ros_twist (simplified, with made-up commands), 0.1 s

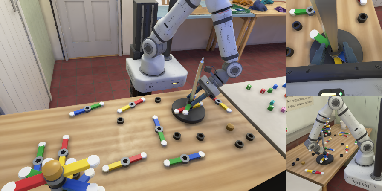R 421 72 966, -4 -71 -71, -100 6 0, 39. Base. Camera 983 -379 1522, -73 26 -63, 30 95 5

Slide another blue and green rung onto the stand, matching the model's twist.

twist: {linear: {x: 0.035, y: 0.116, z: 0.101}, angular: {x: 0.09, y: -0.04, z: -0.09}}
gripper: {position: 0.031}
cmd_vel: {linear: {x: 0.000, y: 0.000}, angular: {z: 0.00}}
